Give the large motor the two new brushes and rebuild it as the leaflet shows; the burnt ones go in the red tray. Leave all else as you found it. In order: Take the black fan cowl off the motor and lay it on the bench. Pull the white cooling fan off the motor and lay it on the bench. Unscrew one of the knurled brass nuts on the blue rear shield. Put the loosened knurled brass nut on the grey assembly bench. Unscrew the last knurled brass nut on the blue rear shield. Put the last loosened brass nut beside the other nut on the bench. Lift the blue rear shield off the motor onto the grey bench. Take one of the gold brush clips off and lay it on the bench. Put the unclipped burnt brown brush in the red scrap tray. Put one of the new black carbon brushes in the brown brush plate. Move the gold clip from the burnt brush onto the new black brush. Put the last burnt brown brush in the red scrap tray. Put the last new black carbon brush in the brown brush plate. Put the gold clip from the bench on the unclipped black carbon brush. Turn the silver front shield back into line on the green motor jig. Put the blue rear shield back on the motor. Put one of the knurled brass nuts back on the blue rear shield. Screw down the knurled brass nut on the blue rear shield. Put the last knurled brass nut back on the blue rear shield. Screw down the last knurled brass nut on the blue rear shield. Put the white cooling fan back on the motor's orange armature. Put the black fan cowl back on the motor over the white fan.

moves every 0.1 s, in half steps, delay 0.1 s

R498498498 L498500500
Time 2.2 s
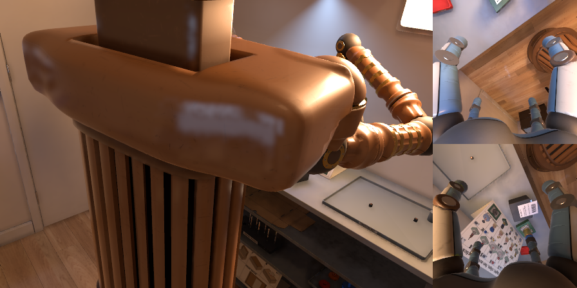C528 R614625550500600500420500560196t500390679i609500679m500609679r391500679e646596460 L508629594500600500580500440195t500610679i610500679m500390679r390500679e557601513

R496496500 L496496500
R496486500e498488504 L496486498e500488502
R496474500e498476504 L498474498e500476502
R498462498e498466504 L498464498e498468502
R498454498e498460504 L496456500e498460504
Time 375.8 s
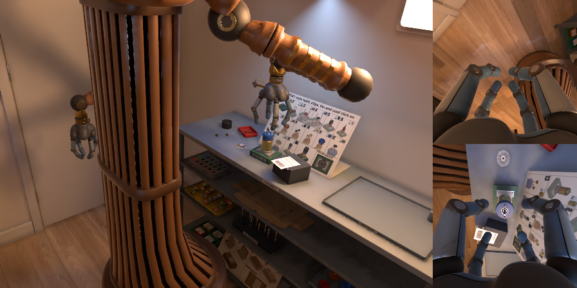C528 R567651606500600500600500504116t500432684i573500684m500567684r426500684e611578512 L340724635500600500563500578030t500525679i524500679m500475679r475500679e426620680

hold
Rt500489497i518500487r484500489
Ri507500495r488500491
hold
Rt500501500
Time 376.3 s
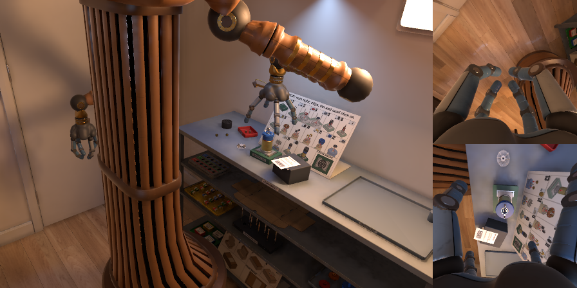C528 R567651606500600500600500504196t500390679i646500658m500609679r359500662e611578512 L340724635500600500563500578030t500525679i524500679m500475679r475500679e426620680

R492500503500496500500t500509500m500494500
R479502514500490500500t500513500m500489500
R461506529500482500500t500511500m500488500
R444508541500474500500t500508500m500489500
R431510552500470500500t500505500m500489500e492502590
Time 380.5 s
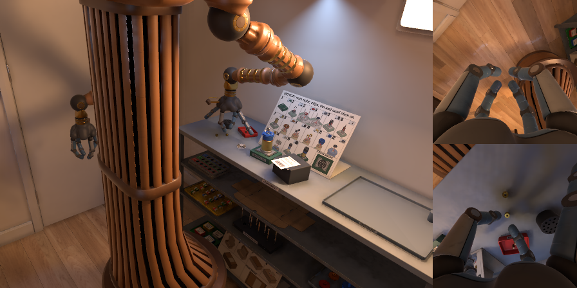C528 R521687659500600500561500579030t500475679i646500658m500524679r354500657e583589579 L340724635500600500563500578030t500525679i524500679m500475679r475500679e426620680

R502532502
R500520500e492504503
R500508498
hold
hold
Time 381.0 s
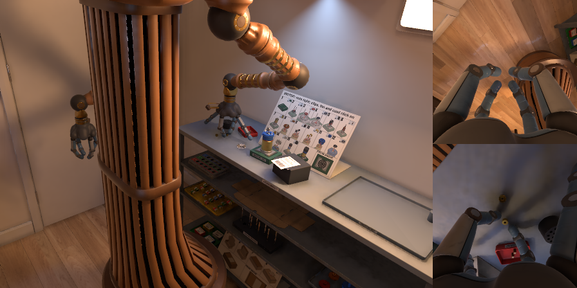C528 R521695660500600500561500579030t500475679i646500658m500524679r354500657e580591580 L340724635500600500563500578030t500525679i524500679m500475679r475500679e426619680

hold
Rt500505500m500496500
hold
Rt500505500m500495500
Rt500505500m500495500
Rt500505500m500495500
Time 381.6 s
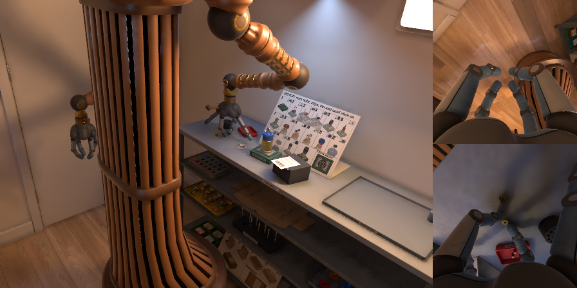C528 R521695660500600500561500579021t500480679i646500658m500521679r354500657e580592580 L340724635500600500563500578030t500525679i524500679m500475679r475500679e426620680

Rt500505500m500495500
Rt500505500m500495500
Rt500501499m500498499
Rt500504497i498500502m500494496r501500501
Rt500507495i493500506m500490493r505500505
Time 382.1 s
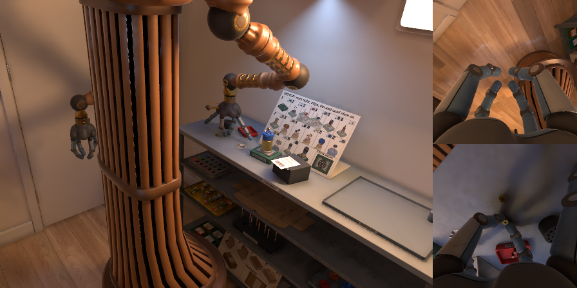C528 R521695660500600500561500579012t500485680i646500658m500516680r354500657e580591580 L340724635500600500563500578030t500525679i524500679m500475679r475500679e426619680

Rm500489494r509500507
Ri492500506m500490495r508500507
Ri492500506r508500506
Ri492500506r508500506
Ri492500505r508500506
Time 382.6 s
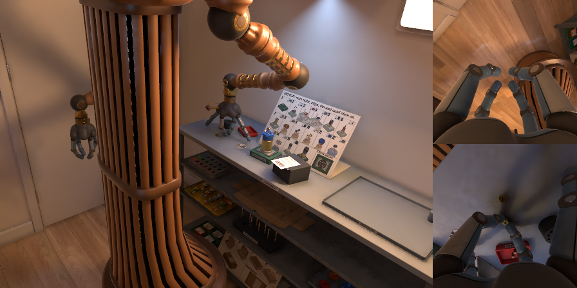C528 R521695660500600500561500579010t500486678i636500666m500515678r363500665e580592580 L340724635500600500563500578030t500525679i524500679m500475679r475500679e426620680

R498494496i492500505r508500505
R498484496i492500505r505500503
R502466496i492500505r502500501
R504450496r503500502
R517438485500502500500e529472490
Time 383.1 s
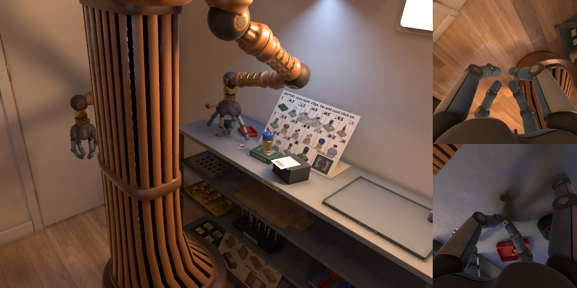C528 R521691659500600500561500579010t500486678i624500674m500515678r373500672e581590579 L340724635500600500563500578030t500525679i524500679m500475679r475500679e426620680

R539434469500504500500e547466472
R554432454500506502500e556466455
R565432447498506502500e559466443
R569432444498506500500r499500499e557466439
R567430444498506500500e554464436
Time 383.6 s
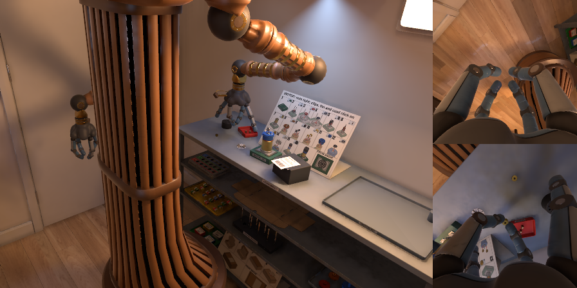C528 R532674651500600501564500577010t500486678i621500676m500515678r376500674e594582569 L340724635500600500563500578030t500525679i524500679m500475679r475500679e426620680

R567430444498506500500r500500499e550460436
R569432444498506500500r502500501e548458432
R568438438498506500500r504500502e545462426
R568444430498506500500r505500502e539464419
R565458421498506500500e534472411
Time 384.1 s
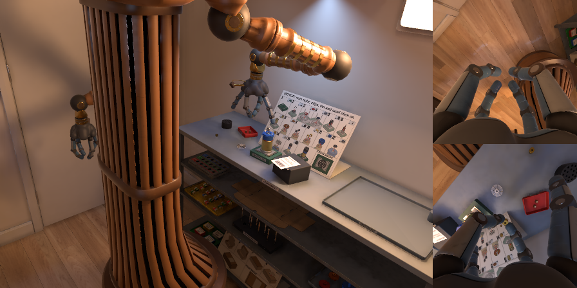C528 R551655635500600501568499573010t500486678i621500676m500515678r378500674e608571549 L340724635500600500563500578030t500525679i524500679m500475679r475500679e426620680

R562474413498506500500r503500501e528478402
R554492406r503500501e521486397
R544508405498502500500e515488399
R533516419
R521518440
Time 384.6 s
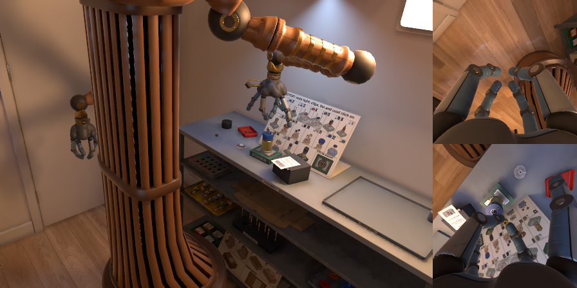C528 R566650612500600501571499570010t500486678i621500676m500515678r384500677e615566520 L340724635500600500563500578030t500525679i524500679m500475679r475500679e426620680

R511512463
R503506484
hold
hold
hold
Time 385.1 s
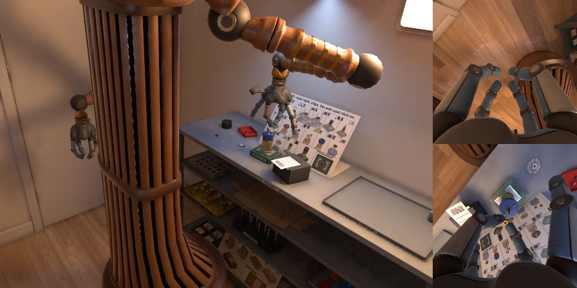C528 R569653603500600500571500570010t500486678i621500676m500515678r384500677e615566511 L340724635500600500563500578030t500525679i524500679m500475679r475500679e426620680

hold
hold
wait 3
R489498507
R481498516
R474502522
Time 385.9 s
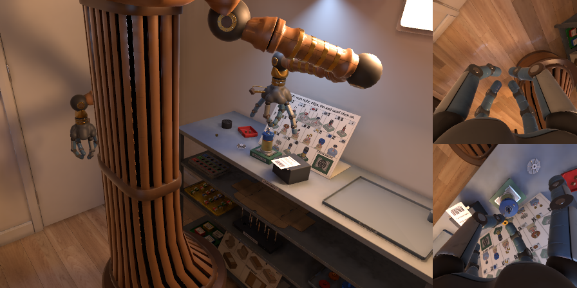C528 R568653604500600500571500570010t500486678i621500676m500515678r384500677e615567512 L340724635500600500563500578030t500525679i524500679m500475679r475500679e426620680

R472506524e497510538
R481518516e496512528
R492528505e493518513
R496526498e496514502
R498518496
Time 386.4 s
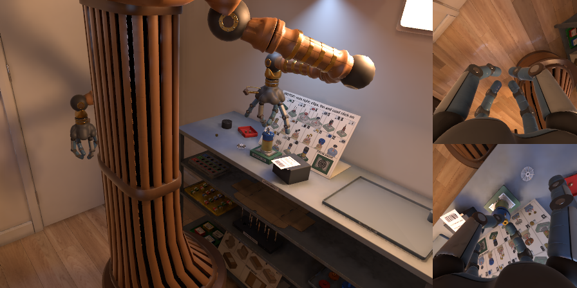C528 R563657609500600500571500570010t500486678i621500676m500515678r384500677e614570520 L340724635500600500563500578030t500525679i524500679m500475679r475500679e426620680

R500510498
hold
hold
hold
R500500496
R502502496
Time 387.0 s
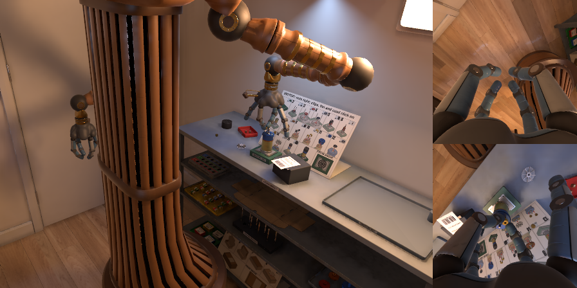C528 R563660609500600500571500570010t500486678i621500676m500515678r384500677e613572520 L340724635500600500563500578030t500525679i524500679m500475679r475500679e426620680

R500502498
hold
R498500498
R498500498
hold
R498500496
R500502496
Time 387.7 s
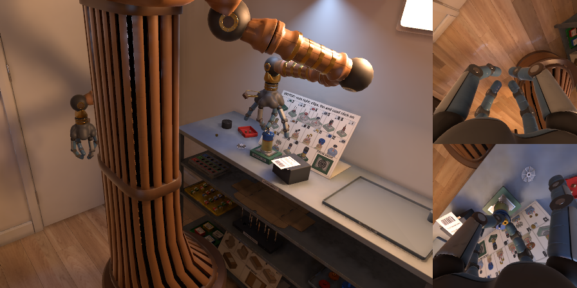C528 R563660610500600500571500570010t500486678i621500676m500515678r384500677e613572520 L340724635500600500563500578030t500525679i524500679m500475679r475500679e426620680

hold
R500504498
hold
R498504498
hold
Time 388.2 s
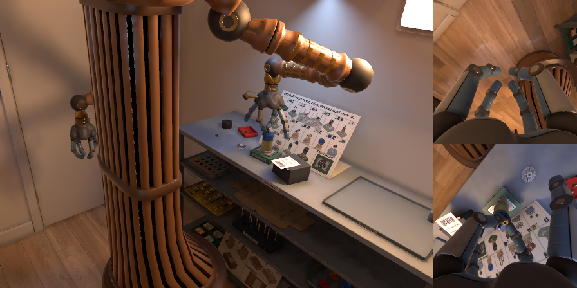C528 R563661609500600500571500570010t500486678i621500676m500515678r384500677e613572520 L340724635500600500563500578030t500525679i524500679m500475679r475500679e426620680

hold
hold
R500500496t500503498m500495497
Rt500499500m500499500
Rm500501500
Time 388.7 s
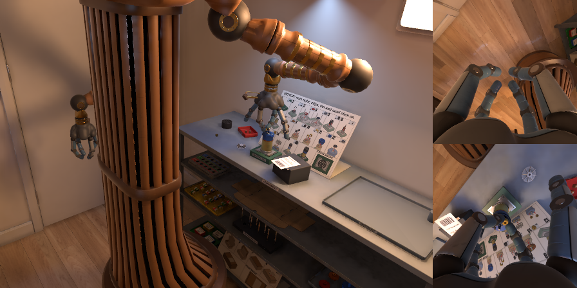C528 R563662609500600500571500570010t500486678i621500676m500515678r384500677e613573520 L340724635500600500563500578030t500525679i524500679m500475679r475500679e426620680

Rt500499500m500502500
Rt500498500m500502500
Rt500497500m500503500
R500498498t500495500i510500494m500504500r488500494
Ri518500489r483500491
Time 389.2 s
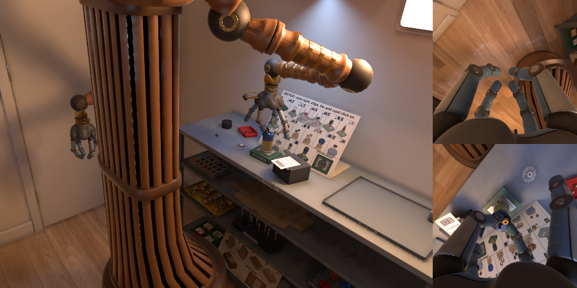C528 R563662609500600500571500570016t500483679i621500676m500518679r384500677e613573520 L340724635500600500563500578030t500525679i524500679m500475679r475500679e426620680

Ri518500487r483500490
Rt500499500i512500491r484500489
R498496498i509500492r487500490
R498488498i506500495r490500492
R500484498i504500496
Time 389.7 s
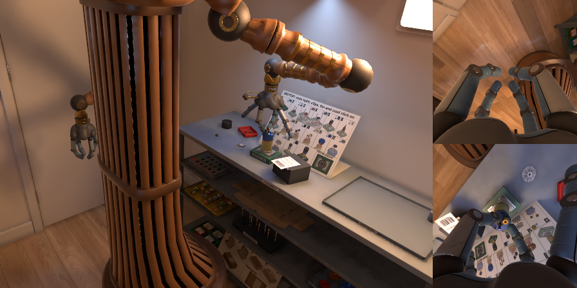C528 R563662609500600500571500570023t500479679i641500661m500521679r360500662e613573520 L340724635500600500563500578030t500525679i524500679m500475679r475500679e426620680

R500484498r497500498
R500488500i502500499
hold
R500498498
hold
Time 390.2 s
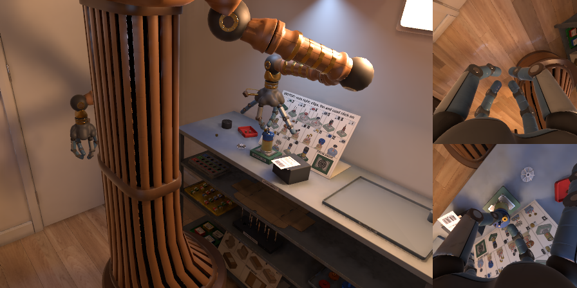C528 R563659610500600500571500570023t500479679i647500657m500521679r354500657e613571520 L340724635500600500563500578030t500525679i524500679m500475679r475500679e426620680

hold
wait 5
R500498498500458500500t500505500m500495500e509472511
R500498498500414500500
R500500498500400500500t500505500m500495500e514444525
R498500496500402502500t500505500m500494500
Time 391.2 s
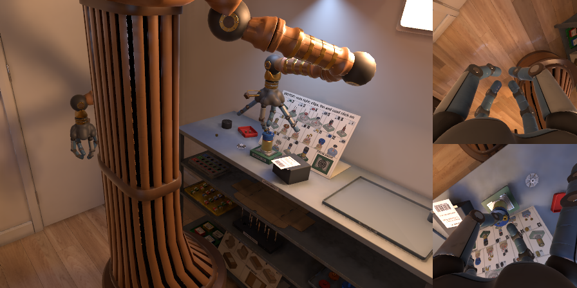C528 R563658610500600500545500589017t500482679i646500657m500518679r354500658e615566522 L340724635500600500563500578030t500525679i524500679m500475679r475500679e426620680

R500498498500434500500t500505500m500495500
R500498496500476500500t500505500m500494500
Rt500505500m500494499
R500500498t500505500m500494499
R498508498t500501499m500497498e499500506
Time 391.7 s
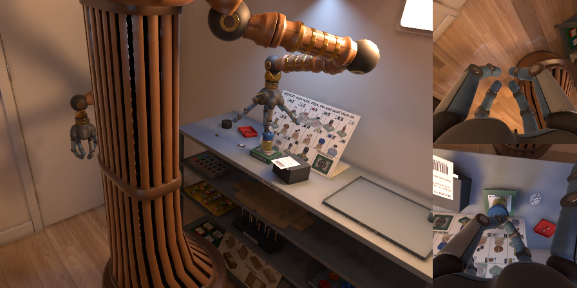C528 R563659610500600500498500600002t500490679i646500657m500511679r354500658e617559525 L340724635500600500563500578030t500525679i524500679m500475679r475500679e426620680

R498516498500502500500t500504497i498500502m500493496r502500501
R500514498500534500500t500508496i494500505m500488494r506500505
R500508496500576500500t500508496i492500507m500489494r508500506
R501508494500598500500t500508496i492500506m499488493r508500506e486558475
R499508494500604500500i492500506r508500506e482562476
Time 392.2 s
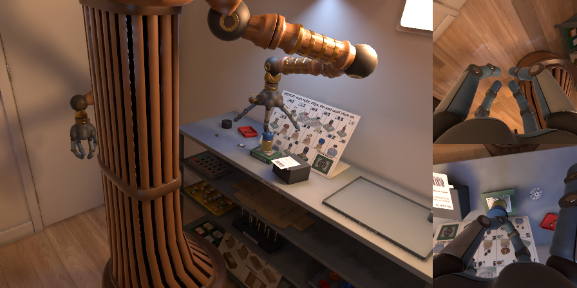C528 R563660610500600500526500597000t500493678i641500662m501508678r360500662e616564524 L340724635500600500563500578030t500525679i524500679m500475679r475500679e426620680

R498508496500604500500i492500506r508500505e478566476
R498508496500602500500i492500505r508500505e476568476
R498508496500602500500i492500505r508500505e472570478
R498508496500604500500i493500504r508500505e470568479
R498504496500584500500i493500504r509500505
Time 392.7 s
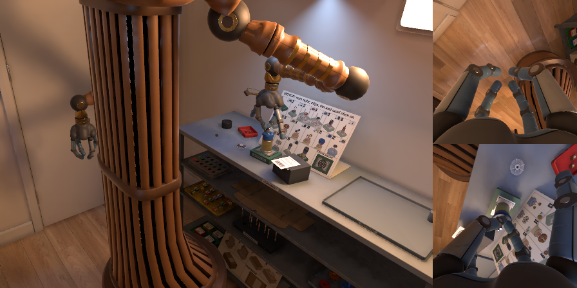C528 R563660610500600500594500533000t500493678i628500671m501508678r372500670e610580517 L340724635500600500563500578030t500525679i524500679m500475679r475500679e426620680

R496494496500542500500i494500503r509500504
R496488496500492500500i495500503r507500503
R498490496500440500500i496500502r504500502
R500494498500408500500e530436523
R500498498500400500500m500488493
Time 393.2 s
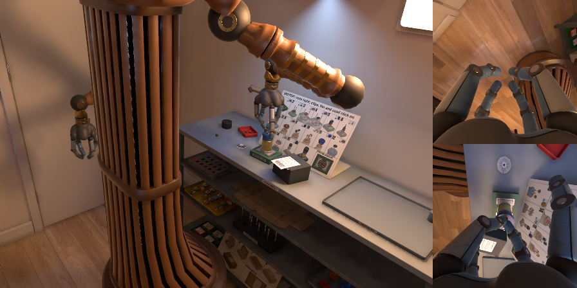C528 R563659610500600500599500516000t500493678i620500676m500508678r383500676e608584516 L340724635500600500563500578030t500525679i524500679m500475679r475500679e426620680

R500498498500398500500i498500500e524436524
R500498498500398500500i498500500
R500498496500400500500i498500501e518440524
R500498498500400502500
R498500498500406502500e512448523
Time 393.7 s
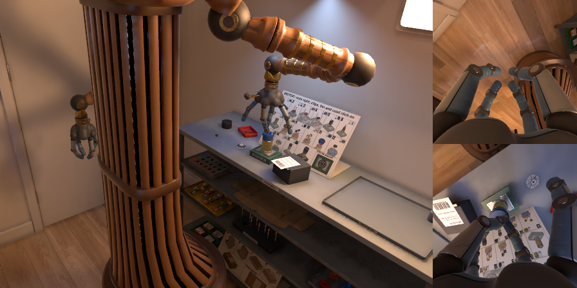C528 R563659610500600500543500590000t500493678i616500677m500507678r384500677e615566522 L340724635500600500563500578030t500525679i524500679m500475679r475500679e426620680

R500508498500442500500
R500516496500488500500
R500514496500542500500
R501510494500582500500
R501510494500600500500e484562475
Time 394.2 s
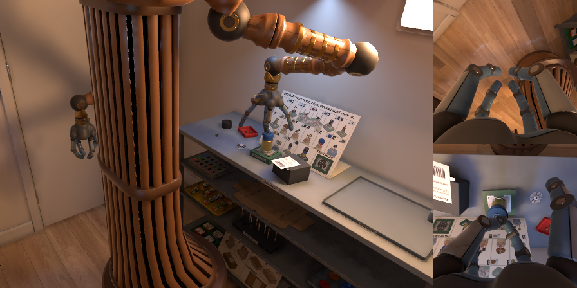C528 R563660610500600500512500599000t500492679i616500677m500506677r384500677e616562525 L340724635500600500563500578030t500525679i524500679m500475679r475500679e426620680

R501510494500604502500e480562476
R498510496500606502500e476568476
R499510494498606500500e474570478
R499510494498604500500e469570481
R496510496500602500500e465572481
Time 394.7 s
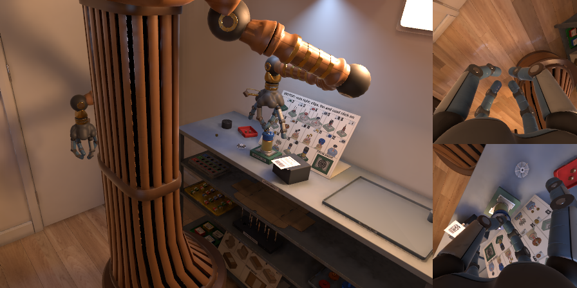C528 R563660610500600501588500547000t500492679i616500677m501506677r384500677e611578518 L340724635500600500563500578030t500525679i524500679m500475679r475500679e426620680

R496504496500576500500t500507496m500490495e473552486
R496494496500536500500t500505497i503500498m500494497r498500499
R498490496500482500500i507500496r493500497
R500492498500432500500i509500495m499492496r491500496e525454514
R500496498500406500500t500506497i506500497m500491495r494500497e530436523
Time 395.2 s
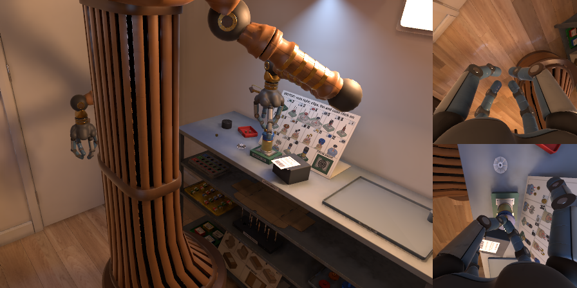C528 R563659610500600501600500503000t500492679i619500676m500507678r382500676e607587515 L340724635500600500563500578030t500525679i524500679m500475679r475500679e426619680

R500498498500400500500t500507496i501500500m500489494r500500499
R500498496500398502500t500508495i497500502m500488493r503500501e522438524
R500498496500398502500i494500503r505500502
R500498496500400500500r505500503e518440526
R500498498500400500500i495500502
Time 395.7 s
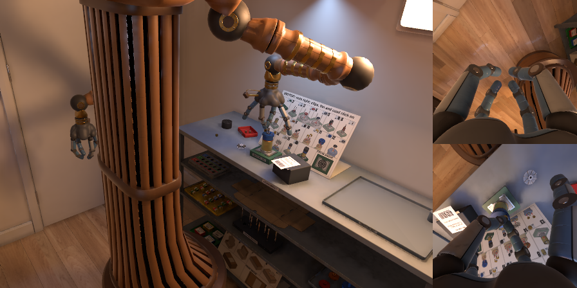C528 R563659610500600500556500583000t500492678i621500675m500507678r379500674e614570521 L340724635500600500563500578030t500525679i524500679m500475679r475500679e426620680

R498502498500412500500r503500502
R500512498500450500500
R500516498500498502500
R500510496500552502500i499500501r501500500e491532491
R501510494500588500500e488548481
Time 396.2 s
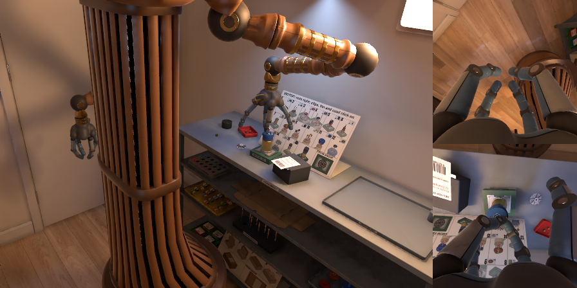C528 R563660610500600500501500600000t500491679i617500676m500505677r384500677e616562525 L340724635500600500563500578030t500525679i524500679m500475679r475500679e426620680

R501510494500602500500e482562476
R499510494500604500500e478570474
R499510494498604500500e474572478
R499510494498606500500e472572480
R498510496500608500500e468572479
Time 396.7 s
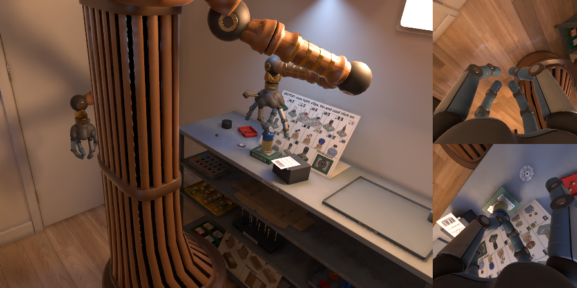C528 R563660610500600500579500561000t500491679i616500677m501506677r385500677e612576518 L340724635500600500563500578030t500525679i524500679m500475679r475500679e426620680

R496508496500604500500e466570479
R496500496500568502500
R496492496
R498490496
R500492496500502498500
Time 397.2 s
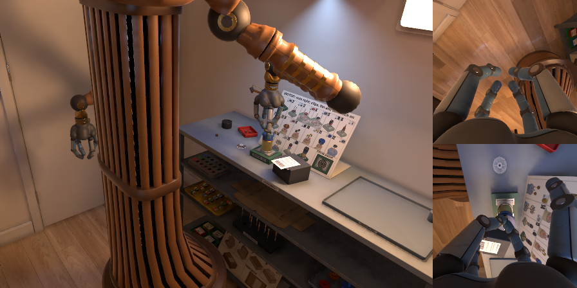C528 R563660610499600500600501495000t500492679i616500677m500506678r385500677e605589514 L340724635500600500563500578030t500525679i524500679m500475679r475500679e426620680

hold
R500498498500500500500
hold
R500500498500496500500
R500500498500462500500
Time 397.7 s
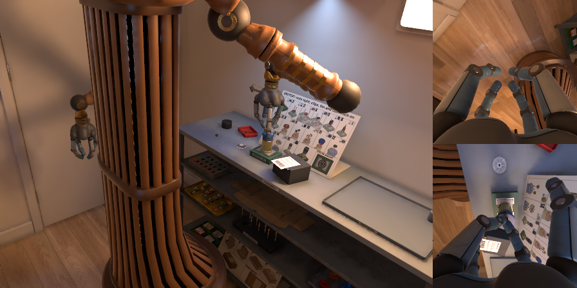C528 R563659610500600500600500495000t500492679i616500677m500506678r385500677e606589514 L340724635500600500563500578030t500525679i524500679m500475679r475500679e426620680

R500500498500420500500e527448518
R500498498500402500500
R498498496500398500500e528434520
R498498496500398502500
R500498498500398502500e522436524
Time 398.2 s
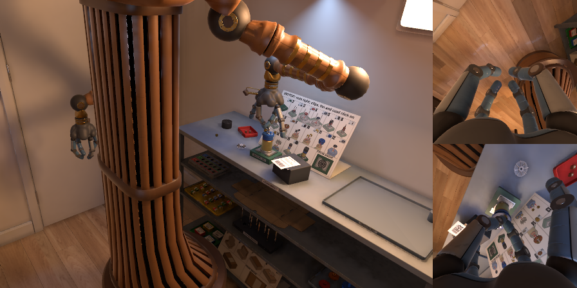C528 R563659610500600500580500560000t500492679i616500677m500506678r385500677e612576518 L340724635500600500563500578030t500525679i524500679m500475679r475500679e426620680

R500500498500400502500
R500498498500400500500
R500504496500422500500e510458519
R500514498500464500500
R498516498500516502500
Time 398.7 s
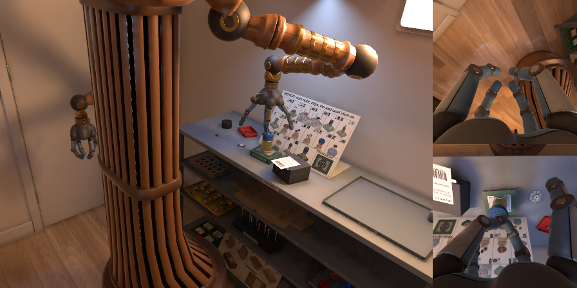C528 R563659610500600500502500600000t500492679i616500677m500506678r385500677e616561525 L340724635500600500563500578030t500525679i524500679m500475679r475500679e426620680

R498510496500564502500
R501510494500594500500e484560475
R501510494500604500500e480564476
R498510496500606500500e476568476
R498510496500604500500e474570478
